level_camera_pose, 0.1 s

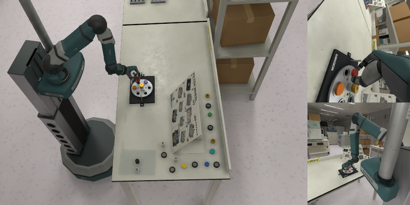R -199 1597 1160, 43 86 -29, 57 0 82, 11, tips 15 29 124, 15 65 125, 6 45 63. Base. Camera 2565, -5 85 52, 100 6 0
R450899540543586471557500582011t500500500i500500500m500500500 B500500500

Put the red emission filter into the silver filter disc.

R450902540543586471557500582000t502510497i501490497
